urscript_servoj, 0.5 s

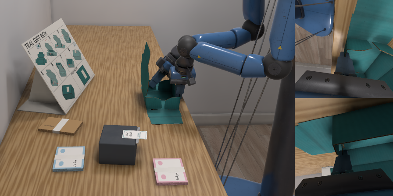R joints -15 -17 105 -11 -52 19, 456 -152 840, 61 0 -79, 0 100 0, 1. L joints -31 -5 103 12 -89 -58, 367 -13 848, 3 -26 -97, 100 0 4, 2. Torso joints 755. Base. Camera 668 1430 1492, -11 -90 -41, -99 10 4
servoj([-0.2558, -0.2919, 1.8377, -0.1952, -0.9102, 0.3278]) # right
rq_move(252) # right
servoj([-0.5497, -0.0787, 1.7931, 0.2032, -1.5463, -1.0123]) # left
rq_move(251) # left
set_torso([0.755])
set_base([0.000, 0.000, 0.0000])

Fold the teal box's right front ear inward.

servoj([-0.2777, -0.3354, 1.7913, -0.2828, -0.7272, 0.4136]) # right
rq_move(255) # right
servoj([-0.5486, -0.0770, 1.7877, 0.2053, -1.5470, -1.0136]) # left
rq_move(255) # left
set_base([0.000, 0.000, -0.0003])
